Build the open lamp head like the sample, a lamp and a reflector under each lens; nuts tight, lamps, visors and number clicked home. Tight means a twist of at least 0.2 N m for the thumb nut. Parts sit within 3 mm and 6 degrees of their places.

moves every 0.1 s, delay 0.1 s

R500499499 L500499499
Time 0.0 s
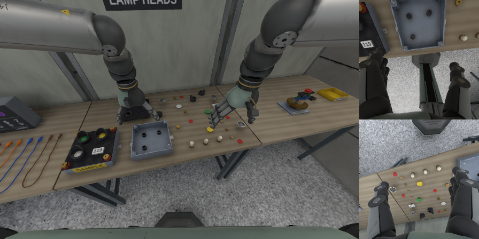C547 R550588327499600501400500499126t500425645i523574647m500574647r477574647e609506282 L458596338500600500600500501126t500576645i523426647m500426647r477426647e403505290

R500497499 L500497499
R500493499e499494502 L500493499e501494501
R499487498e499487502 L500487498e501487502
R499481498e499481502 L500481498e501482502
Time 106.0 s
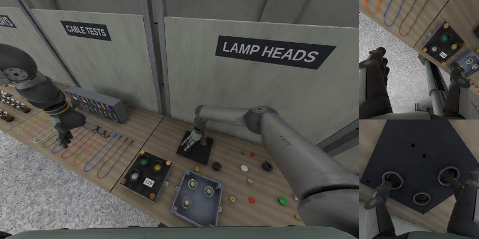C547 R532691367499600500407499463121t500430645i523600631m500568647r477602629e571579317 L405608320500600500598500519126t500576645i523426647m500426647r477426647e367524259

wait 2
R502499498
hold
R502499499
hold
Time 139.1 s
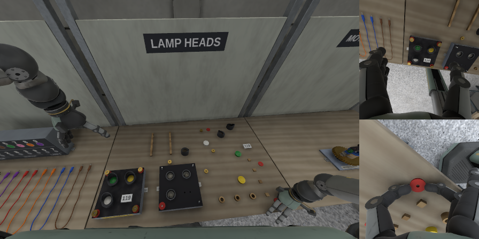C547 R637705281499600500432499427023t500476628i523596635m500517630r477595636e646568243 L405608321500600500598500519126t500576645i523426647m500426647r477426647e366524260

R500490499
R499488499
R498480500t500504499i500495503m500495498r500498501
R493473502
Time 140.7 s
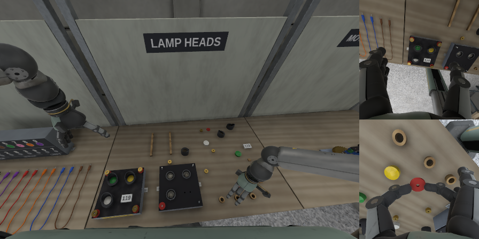C547 R580687296499600500432500427023t500477629i523582643m500517631r477583642e638574267 L405607321500600500598500519126t500576645i523426647m500426647r477426647e367524260

R450494512
R450493512e462510546
R449493512e458508545
R449493513e455508541
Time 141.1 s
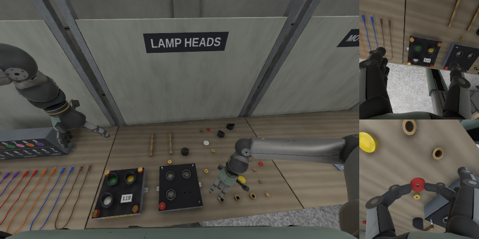C547 R558684302499600500432499427023t500477629i523582643m500517631r477583642e625579287 L405608321500600500598500519126t500576645i523426647m500426647r477426647e367524260

R450494512500500500500e454507537
R451494512e454504533
R451493512e449495533
R450493512e446492530
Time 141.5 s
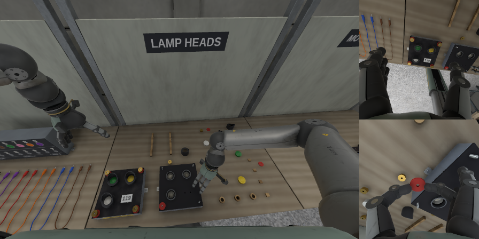C547 R535682308499600500432499427023t500477629i523582643m500517631r477583642e606582303 L405608321500600500598500519126t500576645i523426647m500426647r477426647e367524259

R450494512e446489526
R450494512e446489521
R451493513501500500500e448493515
R451493513
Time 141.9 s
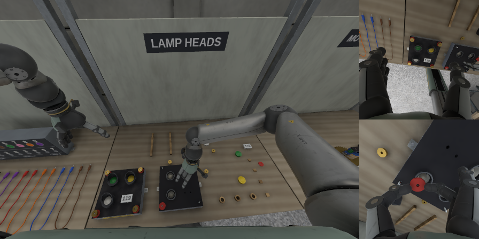C547 R513679314500600500432500427023t500477629i523582643m500517631r477583642e582577315 L405608321500600500598500519126t500576645i523426647m500426647r477426647e367524259

R451493512e449492508
R451493511e447486506
R451493513
R450494512
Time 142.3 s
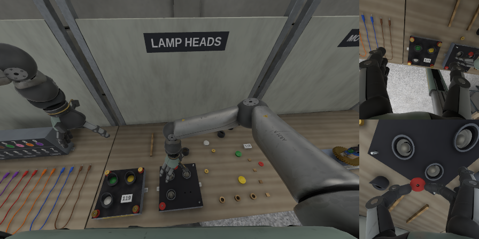C547 R491676319500600500432500427023t500477629i523582643m500517631r477583642e560573319 L405607321500600500598500519126t500576645i523426647m500426647r477426647e367524259

R456501511
R464509508
R479517505
R494521501
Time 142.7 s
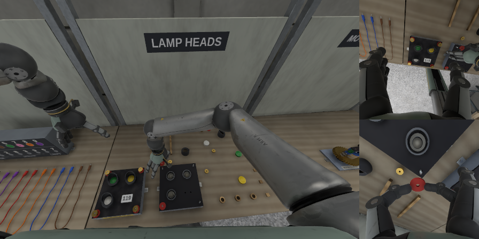C547 R473678324500600500432499427023t500477629i523582643m500517631r477583642e541575316 L406607321500600500598500519126t500576645i523426647m500426647r477426647e368524259

R502514499
hold
hold
hold
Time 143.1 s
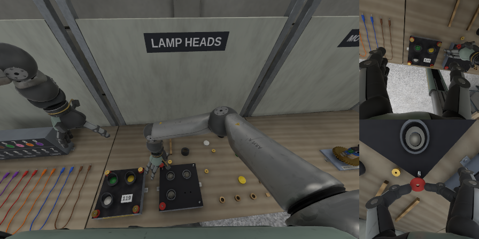C547 R472683324499600500432499427023t500477629i523582643m500517631r477583642e538578315 L406607321500600500598500519126t500576645i523426647m500426647r477426647e367524259

hold
hold
R503499499
hold
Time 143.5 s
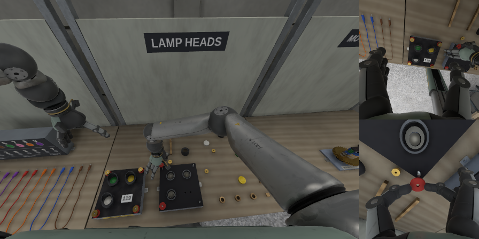C547 R473683324499600500432500427023t500477629i523582643m500517631r477583642e538578315 L406607321500600500598500519126t500576645i523426647m500426647r477426647e368524259

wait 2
R501499499
hold
R502500497
R504503494
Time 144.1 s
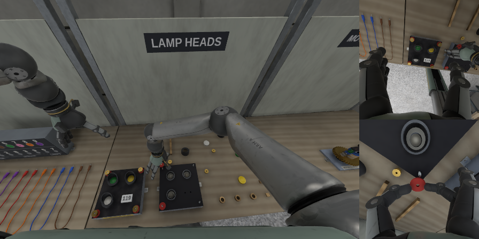C547 R473683324499600500432500427023t500477629i523582643m500517631r477583642e539578315 L406607321500600500598500519126t500576645i523426647m500426647r477426647e367524259

R505504492
R504504492
R503503494
R502501496
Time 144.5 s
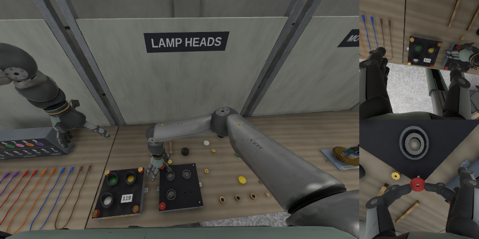C547 R474685322499600500432500427023t500477629i523582643m500517631r477583642e540580315 L406607321500600500598500519126t500576645i523426647m500426647r477426647e367524259

hold
hold
hold
R502500499
R502501499
